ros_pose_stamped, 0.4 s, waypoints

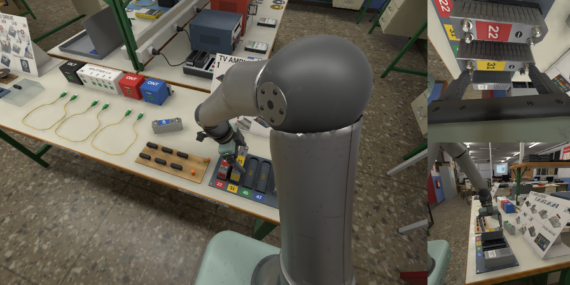R 377 197 101, 10 -52 -85, 98 20 0, 102. Camera 2 174 676, 56 19 -81, 33 -94 0
pose: {position: {x: 0.3770, y: 0.1969, z: 0.1014}, orientation: {x: 0.610, y: 0.743, z: -0.176, w: 0.213}}
gripper: {position: 0.1023}

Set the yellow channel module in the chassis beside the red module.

pose: {position: {x: 0.3782, y: 0.1969, z: 0.0985}, orientation: {x: 0.607, y: 0.747, z: -0.182, w: 0.199}}
gripper: {position: 0.0918}
